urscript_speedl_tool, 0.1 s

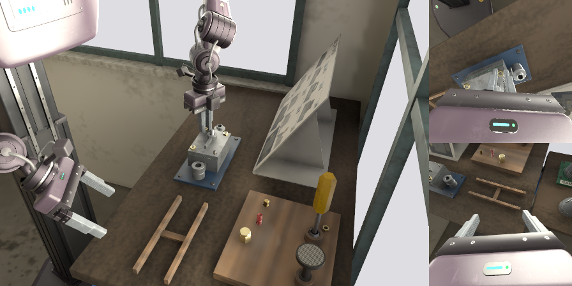R -221 526 485, 68 73 6, 9 0 -100, 98. L -27 568 842, 0 100 0, 75 0 66, 12. Base. Camera 1463, 0 60 80, 100 0 0

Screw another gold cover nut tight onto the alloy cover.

speedl(in_tool([0.000, 0.000, 0.000, 0.00, 0.00, 0.00]), a=5) # right
rq_move(27) # right
speedl(in_tool([0.000, -0.001, 0.005, 0.00, 0.01, 2.04]), a=5) # left
rq_move(255) # left
set_base([0.000, 0.000, 0.00])
